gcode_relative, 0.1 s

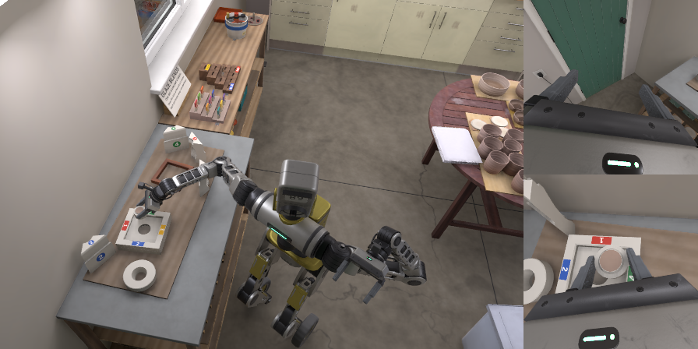R 327 -625 134, 55 -45 -71, -63 -78 0, 55. L 183 335 462, 93 -4 -36, -14 -96 -25, 110. Base. Camera 808 424 1613, -52 -40 -75, -64 76 4

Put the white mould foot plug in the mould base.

T1 G91 G1 X7.5 Y12.3 Z-5.8 A0.0 B0.1 C2.8 S44.7
